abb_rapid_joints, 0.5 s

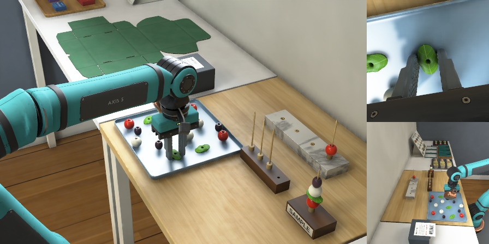R joints -16 -28 128 0 81 -76, 353 86 16, 0 0 -100, -100 -5 0, 27. Camera -93 -864 834, 37 74 -57, 90 -44 0
MoveAbsJ [-16.3,-28.5,127.8,0.0,80.8,-76.5], vmax, fine, tool0;
g_MoveTo 26.6;

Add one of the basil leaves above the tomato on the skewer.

MoveAbsJ [-15.3,-28.1,123.2,0.0,85.0,-77.4], vmax, fine, tool0;
g_MoveTo 23.7;
